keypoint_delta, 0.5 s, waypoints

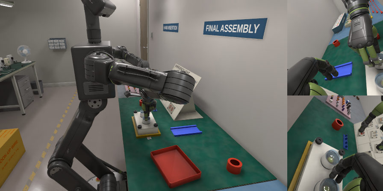R 11 473 879, 1 100 2, 9 -2 100, 37, tips 15 18 124, 24 70 125, 6 69 125, -10 43 56, -22 41 51. L 59 403 1032, 9 96 -27, -56 28 78, 68, tips 15 -5 125, 24 -88 125, 6 -89 125, -10 -40 66, -22 -39 59. Base. Camera 564, 0 37 93, 100 1 0

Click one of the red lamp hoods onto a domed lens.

R504487497499499486502499515t500496500i500510500m500511500r500498505l500497504 L470538581507495540472519525t500499500i500500500m500500500r500500500l501500500 B500500500
